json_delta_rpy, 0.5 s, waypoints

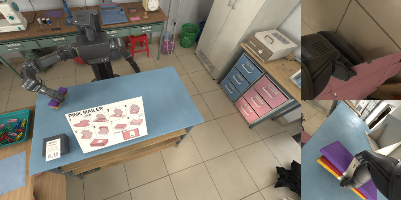R 492 -327 855, -1 0 -100, 42 91 -1, 51, tips 13 4 104, 18 68 106, 4 68 105, -10 68 102, -23 70 92. L 79 336 241, 82 -33 -46, 57 43 70, 0, tips 13 -32 104, 17 -41 105, 3 -41 105, -11 -39 103, -23 -39 92. Base. Camera 1240 80 1777, -49 22 -84, 32 95 6

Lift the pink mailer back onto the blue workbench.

{"right": {"position": {"x": 0.4, "y": -0.8, "z": -0.2}, "grip": 0.45, "thumb": {"thumb_x": 0.0, "thumb_y": 18.0, "thumb_z": -1.1}, "index": {"index_x": -0.3, "index_y": -10.1, "index_z": -1.3}, "middle": {"middle_x": 0.3, "middle_y": -3.8, "middle_z": -0.2}, "ring": {"ring_x": 0.1, "ring_y": -2.6, "ring_z": 0.0}}, "left": {"position": {"x": 0.1, "y": -0.2, "z": 0.4}, "rotation": {"roll": -0.1, "pitch": 0.0, "yaw": 0.0}, "thumb": {"thumb_x": 3.0, "thumb_y": -36.0, "thumb_z": -22.0}, "index": {"index_x": -2.4, "index_y": 22.9, "index_z": -13.0}, "middle": {"middle_x": 1.4, "middle_y": 9.4, "middle_z": -5.9}, "ring": {"ring_x": 2.0, "ring_y": 8.0, "ring_z": -4.0}, "little": {"little_x": 1.0, "little_y": 1.0, "little_z": -0.6}}, "base": {"forward": -2.5, "left": 3.6, "turn_left": 0.0}}
